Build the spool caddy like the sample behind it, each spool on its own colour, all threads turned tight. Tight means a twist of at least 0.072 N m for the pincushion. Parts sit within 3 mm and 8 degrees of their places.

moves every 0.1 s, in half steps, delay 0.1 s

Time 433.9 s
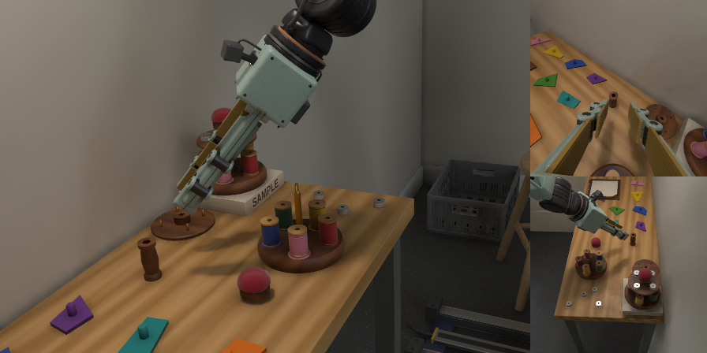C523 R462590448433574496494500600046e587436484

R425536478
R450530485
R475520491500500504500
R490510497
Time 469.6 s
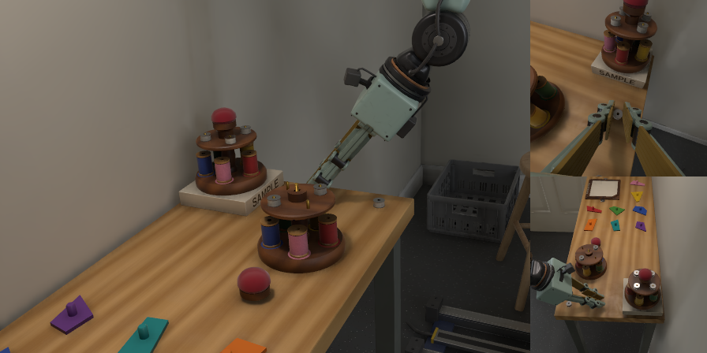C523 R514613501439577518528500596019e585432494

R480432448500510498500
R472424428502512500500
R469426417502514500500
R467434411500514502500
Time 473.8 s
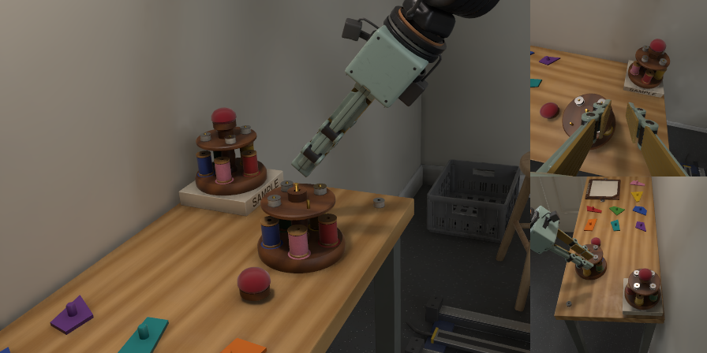C523 R513588471440576525540501592036e604417475

R582542550502488502500
R579546548504488502500
R577552548504490502500
R569560543502492500500
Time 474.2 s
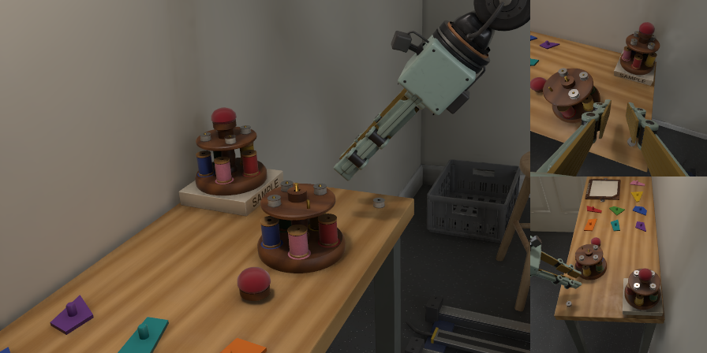C523 R530597481436574520531501595036e604418476

R556564534502492500500
R539558524502494500500
R521546512
R507526505
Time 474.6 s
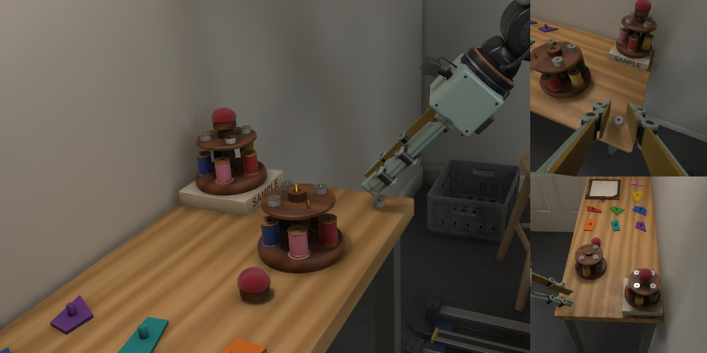C523 R540609488434573517525501597036e597428474

R500510502
hold
hold
hold
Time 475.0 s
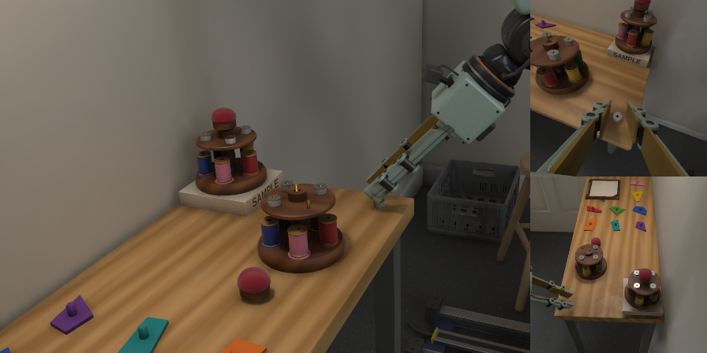C523 R541611488434573517526500597036e596431473

R500506500
R500512500
R500516500
R500514500
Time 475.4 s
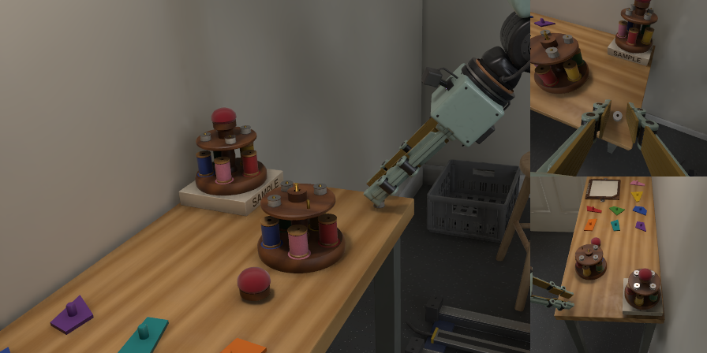C523 R541613488434573518526500597036e595432473

R500512500
R500508500
R500504500
hold
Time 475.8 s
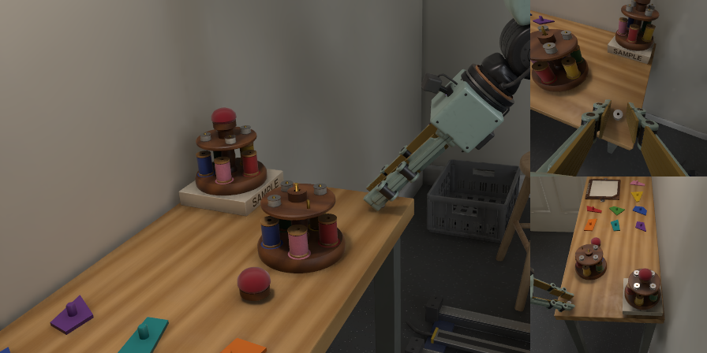C523 R540615488434573518526500597036e594435472

R500502500500500500478
hold
hold
hold
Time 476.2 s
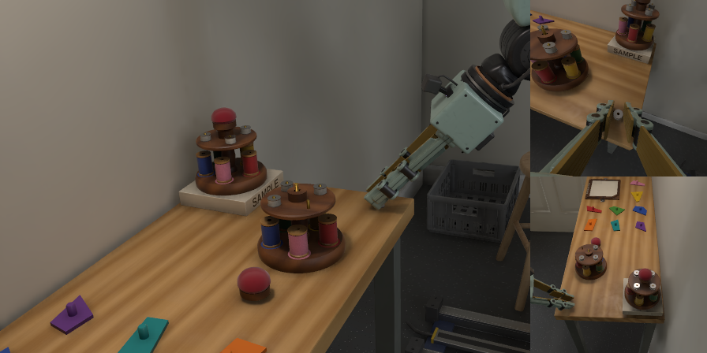C523 R540615488434573518526500597019e594435472

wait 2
R500494500500500500492
R500482498
R493462489500502500500
R481444474500506500500
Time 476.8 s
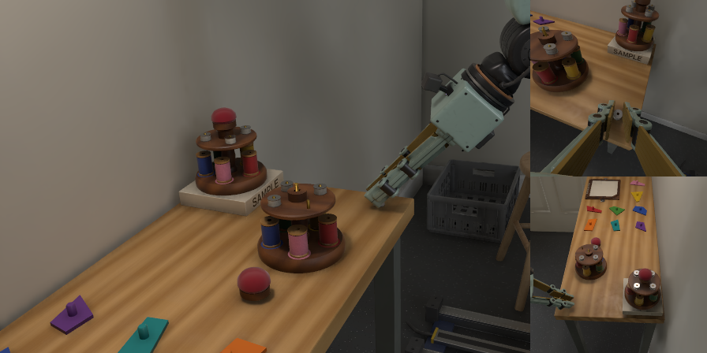C523 R540614488434573517526500597019e594434472

R467432457500512498500
R456430444502514498500
R449434433502516500500
R444440427500518502500
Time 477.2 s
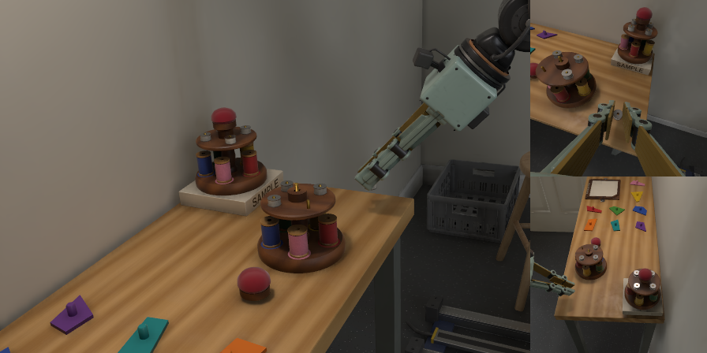C523 R535601480436574522532500595018e603422471

R442446424500518502500
R442452424500518502500
R440458424500516502500
R438462424498518504500
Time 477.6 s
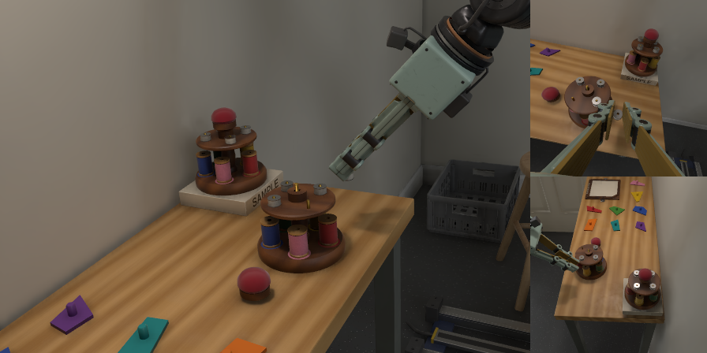C523 R523590465440574531544499590018e610418466

R440470426498516504500
R444482427498516504500
R456498444500512504500
R472514467500506504500
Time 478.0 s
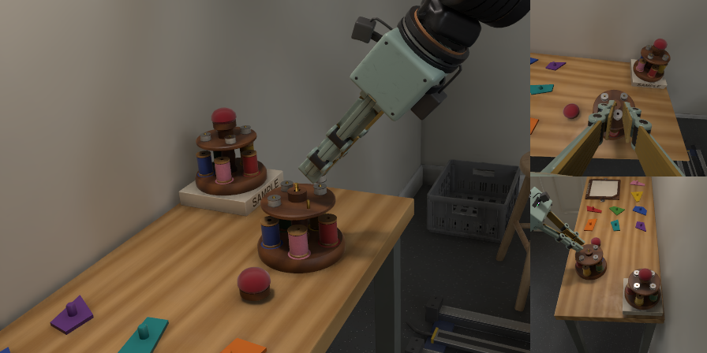C523 R511583450445574538556499583018e610424459

R488516485
R496508496498498504500
hold
hold
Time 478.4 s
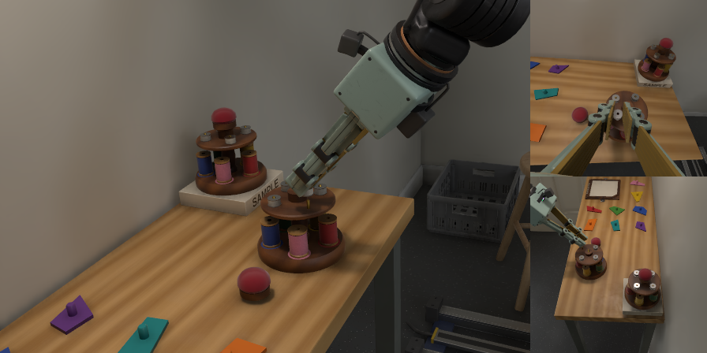C523 R507586445445573540559500581018e609430456

hold
hold
R500508500
R500516502
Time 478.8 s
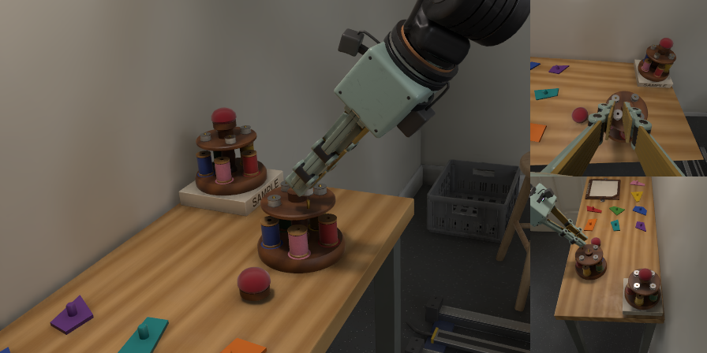C523 R507586445445573540558500581018e609429456

R500518502
R500512502
R500508500
R500508500
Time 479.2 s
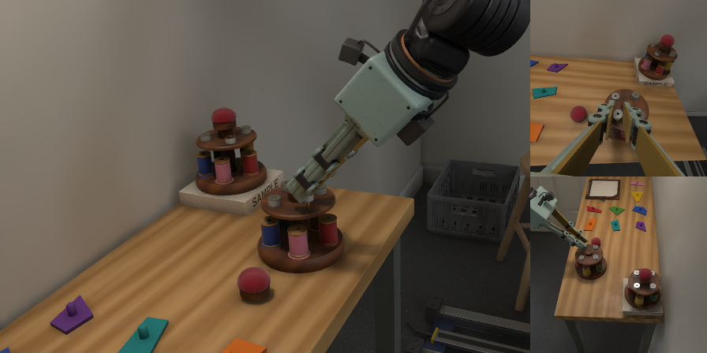C523 R507589445445573540558500581018e608431455

R500512500
R500514500
R500514500
R500508500
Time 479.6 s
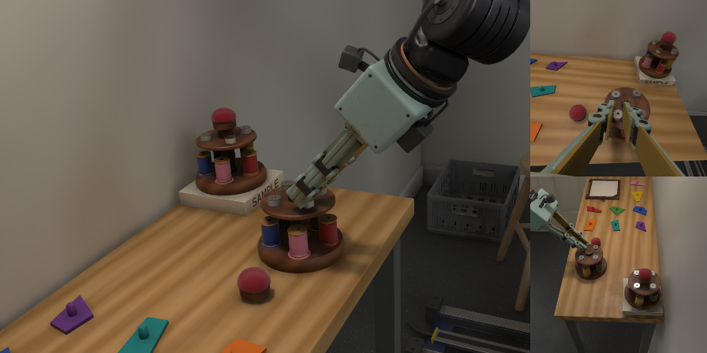C523 R507591445445573540559500581018e607433455

R500504500
hold
hold
hold
R500500500500500500510
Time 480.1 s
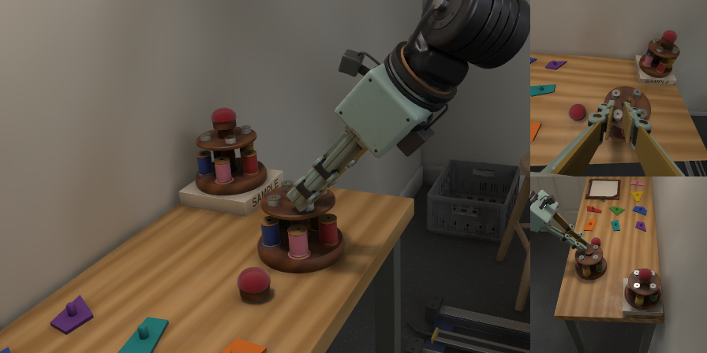C523 R507592445445573540558500581018e607434455

R500500500500500500507
hold
hold
R500498498
R500488498
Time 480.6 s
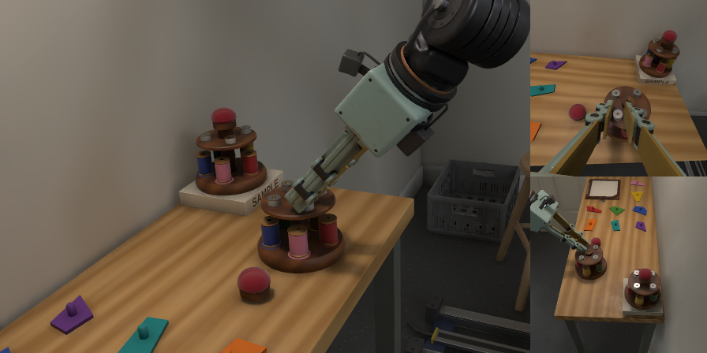C523 R507592445445573540558500581026e607434455

R500478498
R496476496495498494500
R487480491493494489500
R478486484488488481500
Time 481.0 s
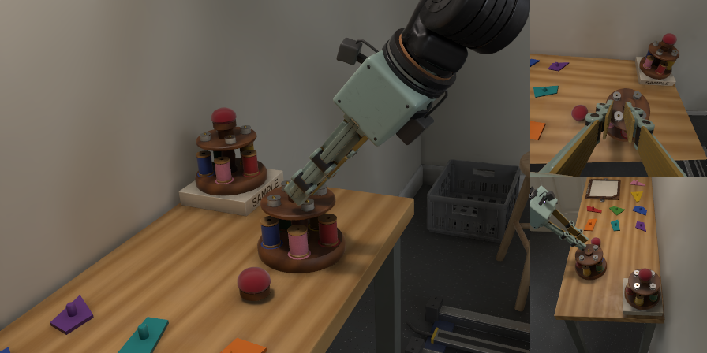C523 R506588444446575538558500582026e608431456

R471490477486484477540
R467492473483482476500
R469496473483482474500
R469498475485482473500
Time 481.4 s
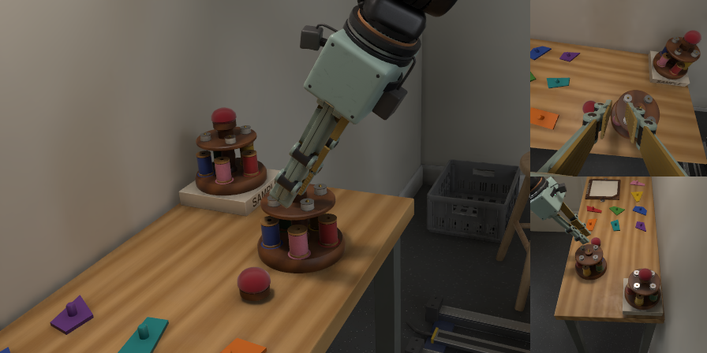C523 R501586440455585526549499587039e605427463

R469502477485482475500
R469506477485482475500
R471508477485482475500
R469514475487482473500
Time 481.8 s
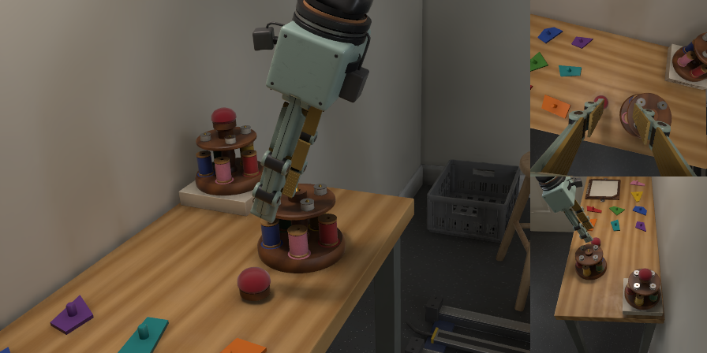C523 R495587435468594514538498593066e599430469

R467522471487482471500
R465534470487480469500
R467542471487480469500
R471560475489484473500
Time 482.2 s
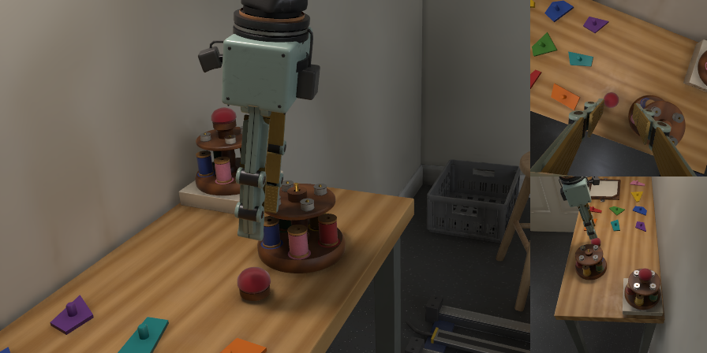C523 R489591429488599505525498597066e589442473

R478570482492488481500
R489562489495492488500
R495542494
R498520500
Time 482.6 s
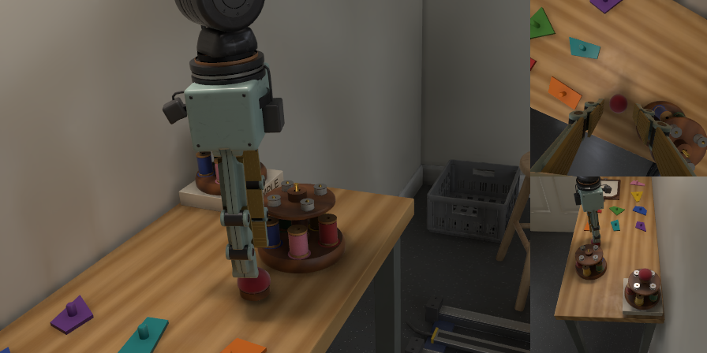C523 R485603426501600501518499598066e579465473

hold
hold
hold
R500508500
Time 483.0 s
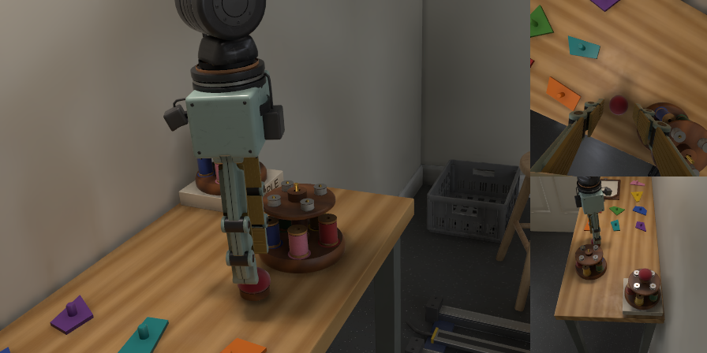C523 R485604426500600500518500598066e579467474

R500518500
R500528500
R500534500
R500534500
